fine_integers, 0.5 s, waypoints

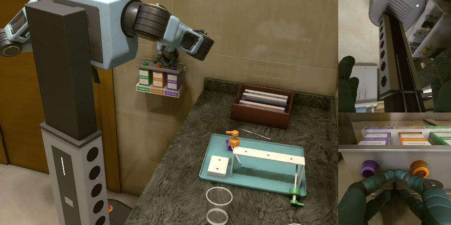R 516 32 945, 28 9 -96, -31 95 0, 0, tips 18 -7 131, 19 7 131, -19 13 131, -19 -13 130. L 156 229 924, -41 -39 -82, 54 -83 13, 112, tips 19 66 131, 19 -66 131, -19 -66 131, -19 66 131. Base. Camera -816 -959 1644, 69 51 -51, 60 -80 1
51554,3212,94539,-4435,28158,688,0,1806,-651,13075,1857,672,13050,-1857,1295,13064,-1857,-1255,13033,15602,22908,92390,26606,7330,-7535,11170,1857,6610,13104,1857,-6609,13104,-1857,-6608,13104,-1857,6613,13101,0,0,0

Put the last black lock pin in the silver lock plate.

51010,3052,94649,-4504,28602,616,0,1812,-502,13017,1857,359,12911,-1857,-1065,11885,-1857,952,11921,15572,22899,92395,26615,7336,-7534,11170,1857,6610,13104,1857,-6609,13104,-1857,-6608,13104,-1857,6613,13101,3,7,2
